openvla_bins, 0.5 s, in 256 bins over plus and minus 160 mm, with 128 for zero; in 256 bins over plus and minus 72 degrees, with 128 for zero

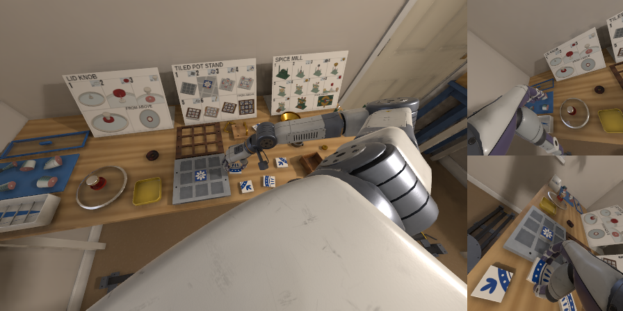R 6 53 681, 0 54 84, -100 2 -2, 48, tips 15 14 124, 23 77 126, 6 77 125, -9 40 58, -21 39 53. L -496 -19 265, 0 54 84, 57 69 -44, 96, tips 15 12 123, 21 -106 124, 4 -106 125, -13 -107 122, -28 -104 102. Base. Head -35 57. Camera 661, 0 -54 -84

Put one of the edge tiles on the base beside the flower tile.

58 162 103 128 124 121 87 128 128 128 128 128 128 128 128 128 127 129 128 128 128 128 128 128 128 128 128 128 255 128 128 128 128 128 128 128 128 128 128 128 128 128 128 128 128 128 128 128 128
